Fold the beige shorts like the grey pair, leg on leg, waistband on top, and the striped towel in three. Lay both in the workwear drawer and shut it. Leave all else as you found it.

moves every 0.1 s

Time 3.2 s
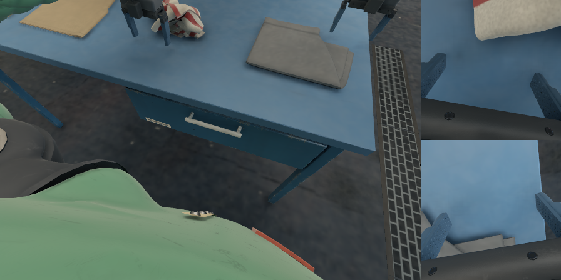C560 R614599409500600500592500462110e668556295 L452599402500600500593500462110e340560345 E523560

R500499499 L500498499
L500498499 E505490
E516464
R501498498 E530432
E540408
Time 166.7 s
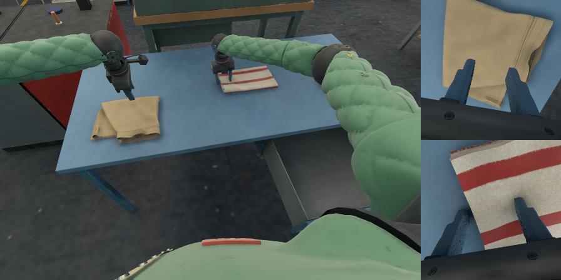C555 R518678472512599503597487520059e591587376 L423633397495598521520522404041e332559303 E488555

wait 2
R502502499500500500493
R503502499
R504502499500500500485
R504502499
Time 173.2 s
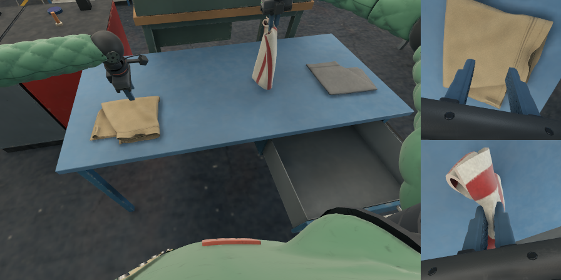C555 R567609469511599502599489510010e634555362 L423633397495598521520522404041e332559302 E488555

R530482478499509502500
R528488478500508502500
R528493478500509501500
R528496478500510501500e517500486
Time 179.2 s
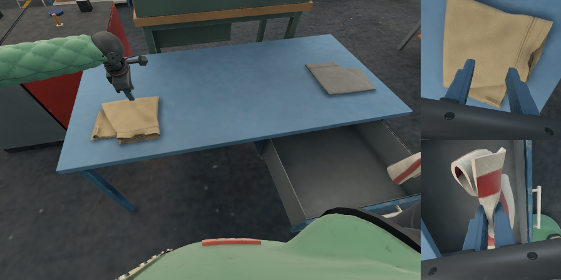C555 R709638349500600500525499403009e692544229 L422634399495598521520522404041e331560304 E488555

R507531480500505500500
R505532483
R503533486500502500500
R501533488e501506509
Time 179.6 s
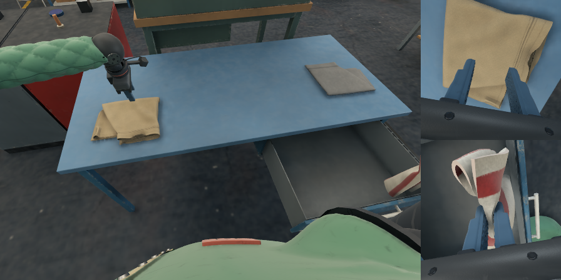C555 R712654342500600499521499402009e692546228 L422634399495598521520522404041e331561305 E488555

R500531490
R500527492
R500519495
R500516496
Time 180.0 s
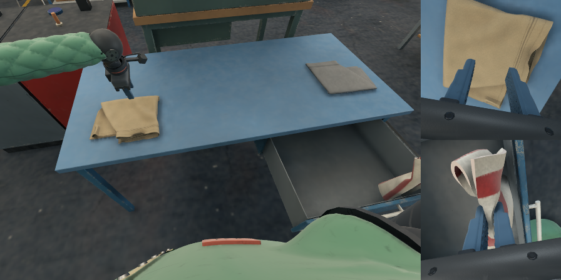C555 R713664339500600499521499402009e692545231 L422632399495598521520522404041e330559304 E488555

R499507498
hold
hold
hold
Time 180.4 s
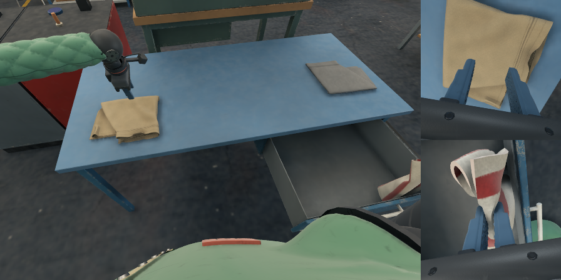C555 R712666339500600499521499402009e692545232 L422632399495598521520522404041e330559304 E488555

hold
hold
R499499500
hold
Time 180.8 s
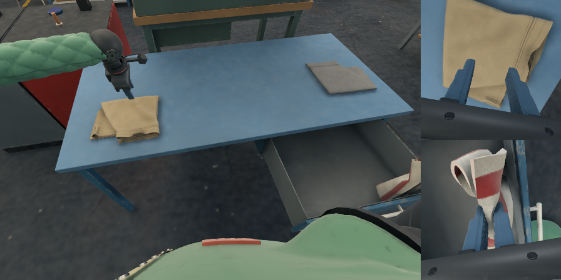C555 R712666339500600499521499402009e692545232 L422632399495598521520522404041e330559304 E488555

hold
hold
hold
hold
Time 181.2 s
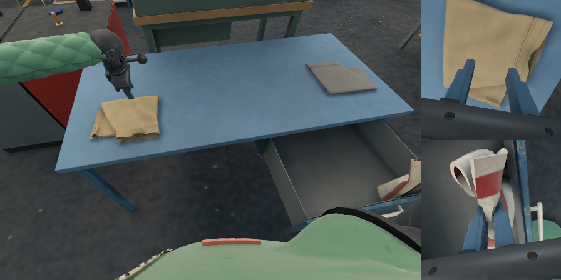C555 R712666339500600499521499402009e692545232 L422632399495598521520522404041e330559304 E488555

hold
hold
hold
hold
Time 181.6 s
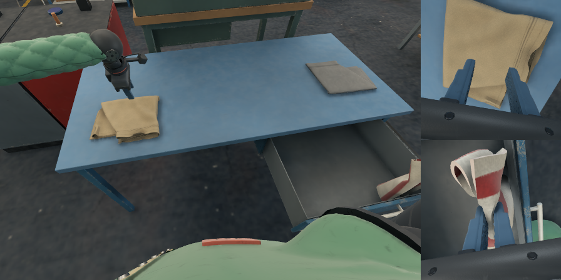C555 R712666339500600499521499402009e692545232 L422632399495598521520522404041e330559304 E488555

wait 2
E491499
E468495
E440491
E422489
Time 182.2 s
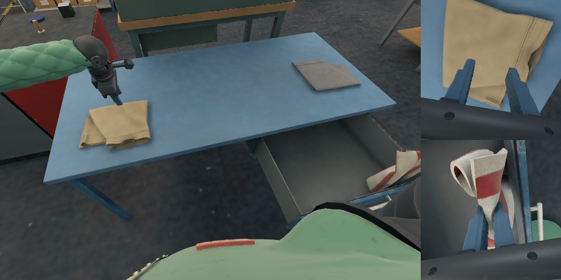C554 R701666359500600499531499405009e692545251 L406632390493598520529522407041e324560287 E482554

E425489
E450493
hold
hold
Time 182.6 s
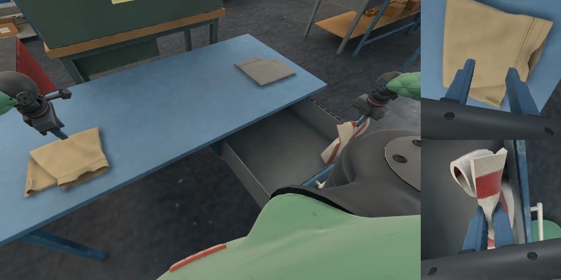C552 R663667405500600500554499416009e681546298 L370633360488598518552522417041e317560240 E468552

hold
hold
hold
hold
R500502500501501500504
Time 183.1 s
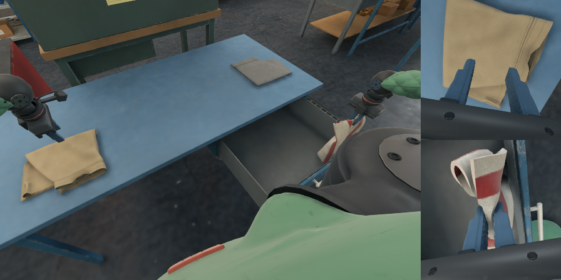C552 R661667407500600500554500416009e681546300 L369633359488598518552522418041e317560238 E467552

R499506501501501500490
R497511504
R495513506
R493512509501501501500
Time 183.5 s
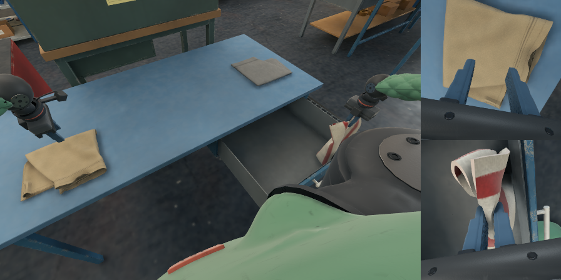C552 R660673409500600500554500416009e680547305 L369633359488598518552522418041e317560238 E467552

R491509511503501502500
R490507513503501502500
R490506515503501502500
R489506516503501502500e494509521
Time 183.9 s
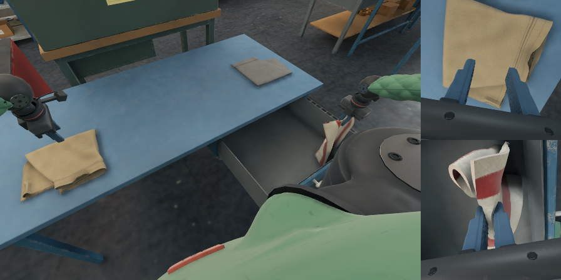C552 R656677416497600504554504416009e678549310 L369633359488598518552522418041e317560238 E467552

R488507516503500502500e494509520
R490507515503500501500e493507520
R490507515503501501500
R490508514503501502500
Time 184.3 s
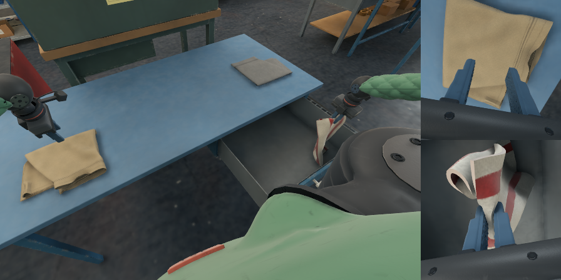C552 R652681422496600507553508416009e676551317 L369633359488598518552522418041e317560238 E467552

R490507513503500502500
R490507513503500502500
R490508513503500502500
R490508514503500501500
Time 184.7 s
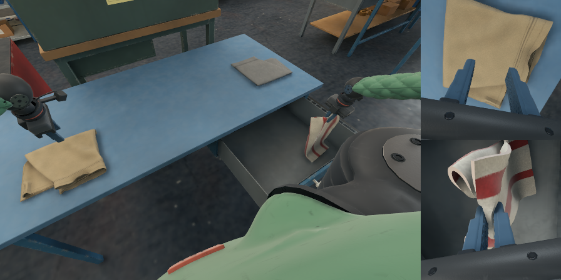C552 R647685428493599510554512417009e673552323 L369632359488598518552522418041e317560238 E467552

R491508514503501501500
R490508513503501502500
R491508513503500502500
R492506511503500501500
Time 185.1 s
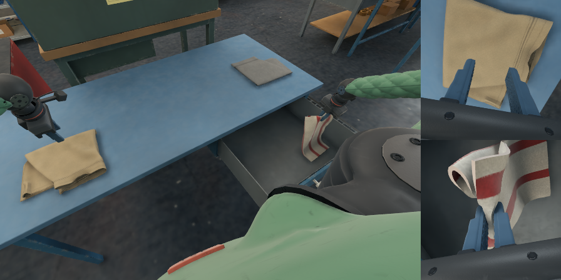C552 R644689435491599513553516417009e670554330 L369632359488598518552522418041e317560238 E467552

R495504507
R497501502502500501500
hold
hold
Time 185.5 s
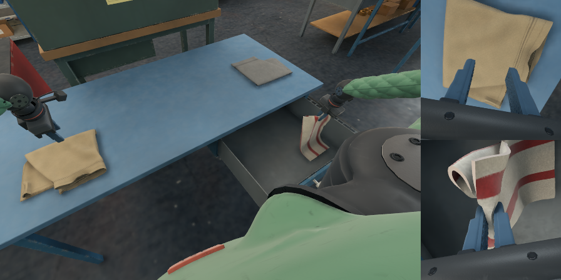C552 R643691436491598515553517417009e669554332 L369632359488598518552522418041e317560238 E467552

R500497499
hold
hold
R498501501501500501509
R496505504502500501506
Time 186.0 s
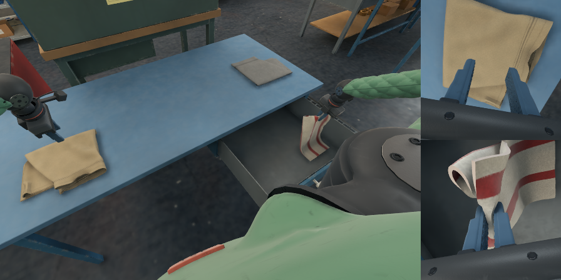C552 R643691436491598515553518417009e669554333 L369632359488598518552522418041e317560238 E467552

R494509507502500501500
R492511509502500501492
R491513510502500501496
R492513510503500502500
